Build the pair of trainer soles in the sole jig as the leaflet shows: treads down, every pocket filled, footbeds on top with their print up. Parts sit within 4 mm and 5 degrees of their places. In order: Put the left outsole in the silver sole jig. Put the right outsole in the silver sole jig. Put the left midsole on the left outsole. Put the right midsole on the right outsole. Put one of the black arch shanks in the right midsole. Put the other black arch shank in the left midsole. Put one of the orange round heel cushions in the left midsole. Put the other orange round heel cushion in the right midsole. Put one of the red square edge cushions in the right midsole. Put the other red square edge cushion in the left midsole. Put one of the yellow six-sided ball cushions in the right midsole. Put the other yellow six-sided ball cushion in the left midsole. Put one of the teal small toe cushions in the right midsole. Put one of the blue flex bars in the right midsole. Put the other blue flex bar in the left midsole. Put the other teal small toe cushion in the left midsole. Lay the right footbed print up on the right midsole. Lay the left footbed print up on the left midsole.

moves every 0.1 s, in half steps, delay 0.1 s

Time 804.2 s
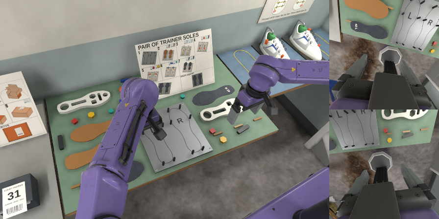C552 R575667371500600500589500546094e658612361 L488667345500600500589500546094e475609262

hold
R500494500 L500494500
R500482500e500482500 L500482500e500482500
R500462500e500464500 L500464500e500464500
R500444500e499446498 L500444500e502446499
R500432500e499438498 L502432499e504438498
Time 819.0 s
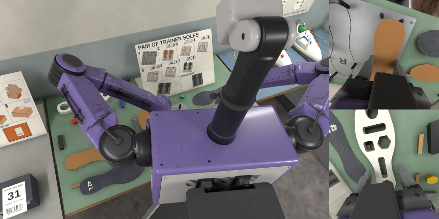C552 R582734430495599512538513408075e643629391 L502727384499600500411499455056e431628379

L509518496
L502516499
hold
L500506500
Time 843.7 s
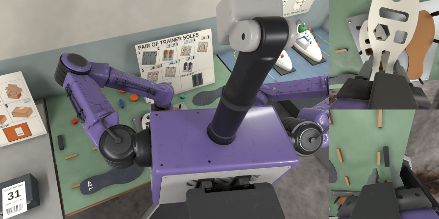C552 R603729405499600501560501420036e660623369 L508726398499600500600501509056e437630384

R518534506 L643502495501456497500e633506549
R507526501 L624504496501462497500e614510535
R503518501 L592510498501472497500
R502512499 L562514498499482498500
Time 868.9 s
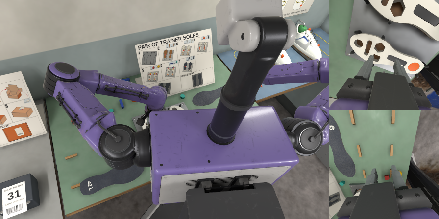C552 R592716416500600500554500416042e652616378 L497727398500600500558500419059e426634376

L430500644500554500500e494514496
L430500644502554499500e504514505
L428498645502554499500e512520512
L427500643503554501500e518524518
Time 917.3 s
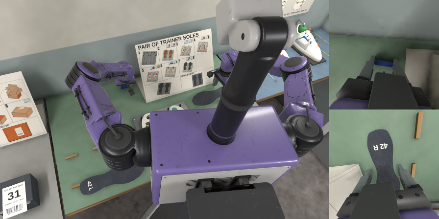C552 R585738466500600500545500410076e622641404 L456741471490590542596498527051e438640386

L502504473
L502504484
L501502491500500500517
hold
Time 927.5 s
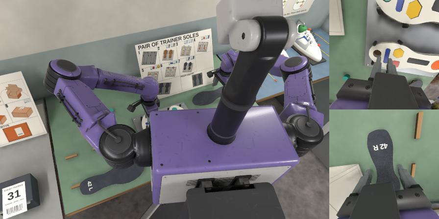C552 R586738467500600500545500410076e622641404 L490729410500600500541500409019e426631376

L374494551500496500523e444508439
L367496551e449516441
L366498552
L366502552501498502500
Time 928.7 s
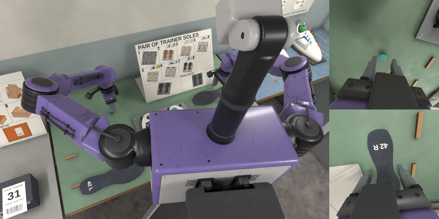C552 R585738467500600500545500410076e622641404 L443733428500600500544500410042e414636362

hold
L500506500
hold
hold
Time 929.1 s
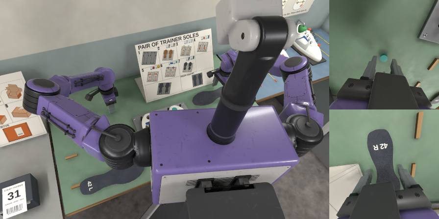C552 R585738467500600500545500410076e622641404 L443736428500600500544500410042e414637362

hold
L499508498
L499516498
L499524498502498499500
L500528500
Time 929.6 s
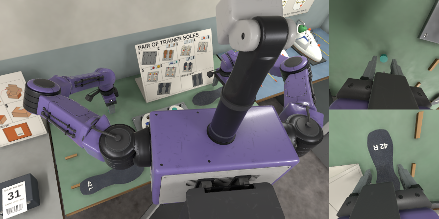C552 R585738466500600500545500410076e622641404 L443737428500600500544500410042e414638363

L500524500
L500518500500500500500
hold
hold
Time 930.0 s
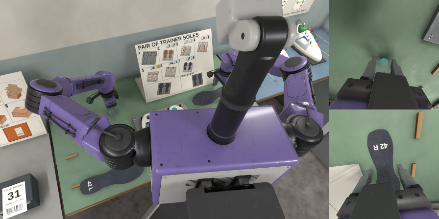C552 R585738467500600500545500410076e622641404 L443740428500600501545500411042e415639364

hold
L500500500500500500460
L500500500500500500460
L500500500500500500470
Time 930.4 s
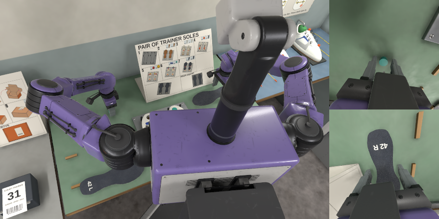C552 R585738467500600500545500410076e622641404 L443741428500600500545500411042e415639364

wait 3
L500490500
L502476499
L506450498
L514430496500498500500e487476479
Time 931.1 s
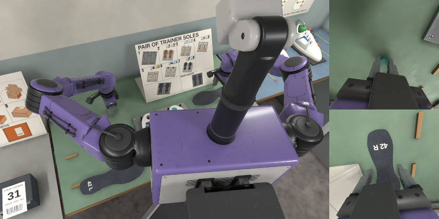C552 R585738467500600500545500410076e622641404 L443740428500600500545500411023e415639364

L534422492500496500500
L557430485500492500500
L586452477500490500500
L609472470498486501500
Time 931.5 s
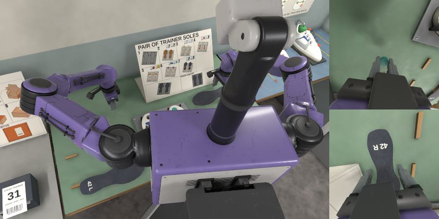C552 R585738466500600500545500410076e622641404 L447730427500600501546501411023e413635361

L625488467497484499500e530482540
L635494465499484498500e538488549
L638498462499482498500e544488553
L638500462499484498500e556488561
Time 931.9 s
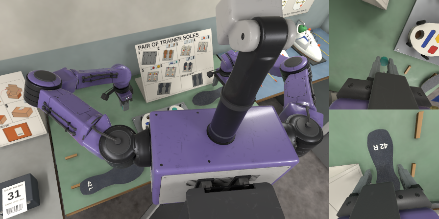C552 R585738467500600500545500410076e622641404 L464726423500600500553500415023e417631366

L630504463499484498500e560490561
L615510469500486500500e558492556
L588516476e546502544
L558522484500492500500e535510533
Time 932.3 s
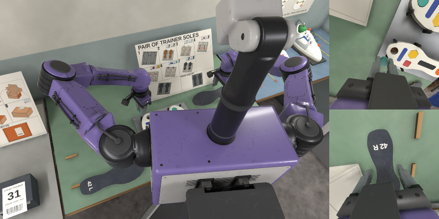C552 R585738466500600500545500410076e622641404 L482726418500600500559500419023e425629375

L531522491e521508519
L513522495e511510511
L504516498
L500512500
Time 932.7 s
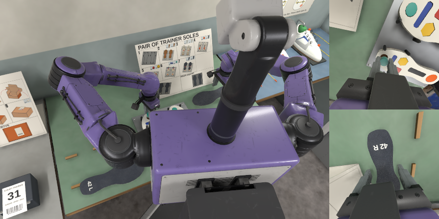C552 R585738467500600500545500410076e622641404 L491730416500600500563500422023e430631379

hold
hold
hold
hold
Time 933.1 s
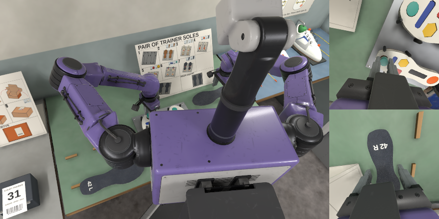C552 R585738467500600500545500410076e622641404 L491731416500600500563500422023e430632380

R500508500498502501500 L499502498
R500518500 L497504499500502500500
R500526500 L497510499
R501530502500502500500 L497514499
R501526502 L500516500
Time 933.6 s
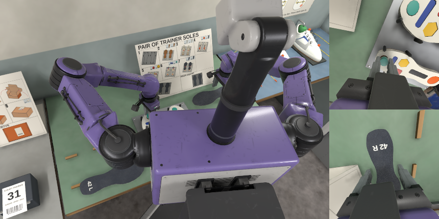C552 R586740467500600500544500410076e622643404 L491732416500600500562500422023e430632380

R500520500 L500514500
L500512500
L500508500
hold
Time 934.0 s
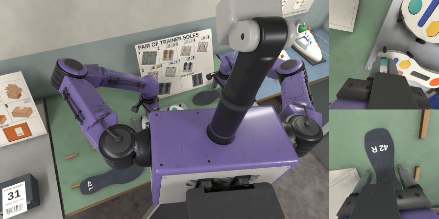C552 R586743467500600500543500410076e621645404 L491734416500600500562500422023e431633380

hold
R500500500
R500500500500500500460 L500500500500500500510
R500500500500500500460 L500500500500500500507
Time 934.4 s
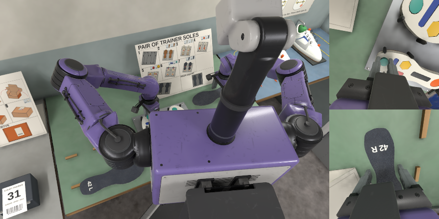C552 R586743467500600500543500410076e621645404 L491735416500600500562500422023e431633380

R500500500500500500460
R500500500500500500490
R500500500500500500490
R500500500500500500490
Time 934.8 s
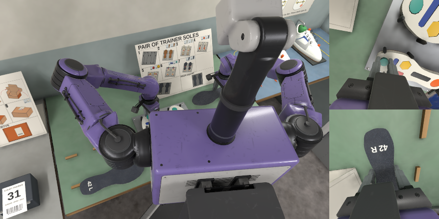C552 R586743467500600500543500410056e620645404 L491735416500600500562500422023e431633380

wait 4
R500486500 L500488500
R500470500 L499472498
R499442498 L495442498
R496420495500502500500 L488418492e470458469
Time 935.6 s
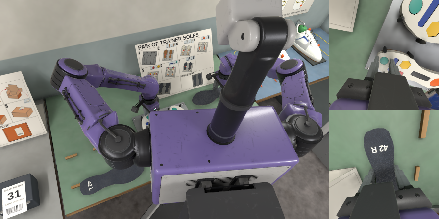C552 R586742467500600500543500410056e621644404 L491734416500600500562500422030e431632380

R489414485500510500500 L472408484e457456455
R481422471500518500500 L454412472e444462439
R468444455498530501500 L428436458e430476421
R457466440498540501500 L406460446e421496403
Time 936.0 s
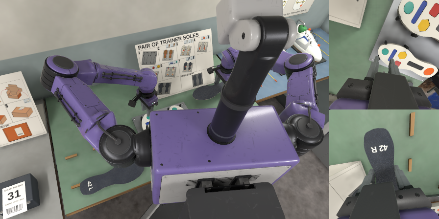C552 R584731465500600500540500408056e625636403 L488721414500600501562500422030e425626374

R449484430498548501500 L386480435
R446494423500550500500 L375492429
R443498422500552500500 L368498423
R445500419500552500500 L370500422
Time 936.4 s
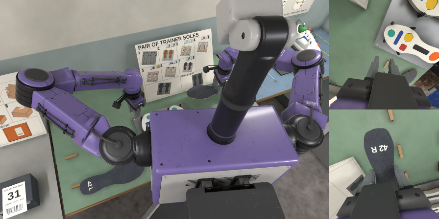C552 R578726456500600500518500402056e627631401 L473716406500600501562500422030e413626358

R443500420498554501500 L375502424
R443498420498554501500 L386502430
R443500420498554501500 L410504445
R445500419498554501500 L435504458
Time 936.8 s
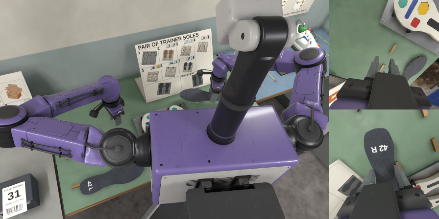C552 R571726445500600500494500400056e628629401 L455715396501600501562500422030e403636331

R445500419500554500500 L461504475
R445500421500554500500 L479502487
R443500422500554500500 L491500495498500501500
R443500422498554501500
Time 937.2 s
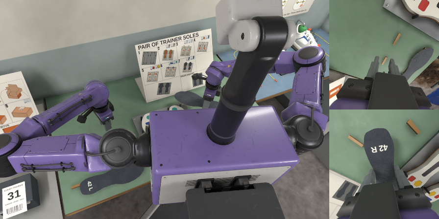C552 R561726431500600500463500407056e626628401 L445716389500600500562500422030e403644319

R443500420498554501500
R445500419498554501500
R445500419498554501500
R445500419500552500500
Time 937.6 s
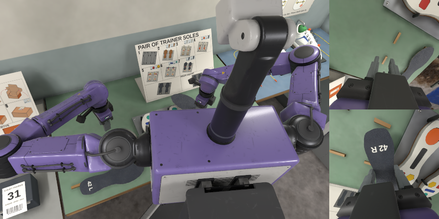C552 R553726420500600500439500421056e623629403 L445716389500600500562500422030e403644318

R445500419500552500500
R443500422500552500500
R448502426499550503500
R455504434498544501500
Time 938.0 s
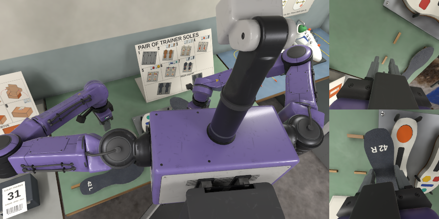C552 R544726407500600500420500440056e617630405 L445716389500600500562500422030e403644318

R467510451501534502500
R477514466500522500500
R488518481500512500500
R494518492
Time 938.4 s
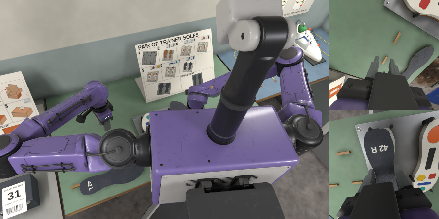C552 R539728399500600500409500458056e612633406 L445716389500600500562500422030e403644318

R498516496
R500512500
hold
L500500500
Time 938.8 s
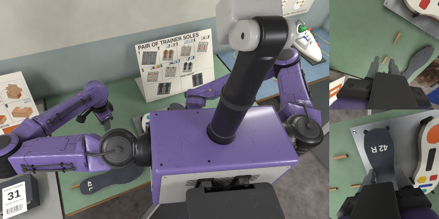C552 R538730398500600500408500460056e611635407 L445716389500600500562500422030e403644318

hold
hold
R500504500502502499500
R502506499
R502512499
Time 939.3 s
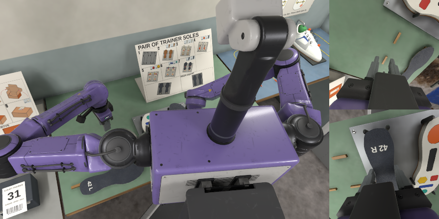C552 R538731398500600500408500460056e611635407 L445716389500600500562500422030e403644318

R502514499
R500518500500502500500
R500518500
R500516500
